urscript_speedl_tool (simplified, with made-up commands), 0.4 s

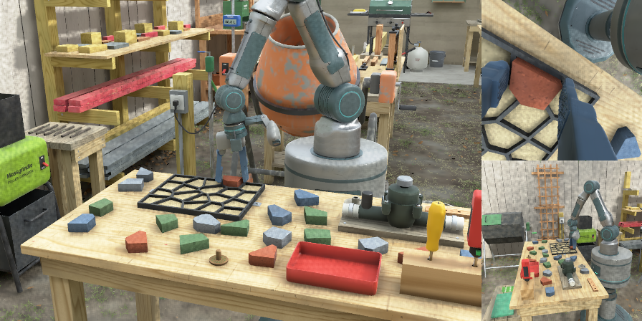R 2 589 1551, 15 99 0, 99 -15 -4, 65. Base. Camera 625, 0 33 95, 100 1 0

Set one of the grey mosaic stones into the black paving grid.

speedl(in_tool([-0.033, 0.007, -0.083, 0.00, 0.01, -0.07]), a=5)
rq_move(72)
set_base([0.000, 0.000, 0.000])
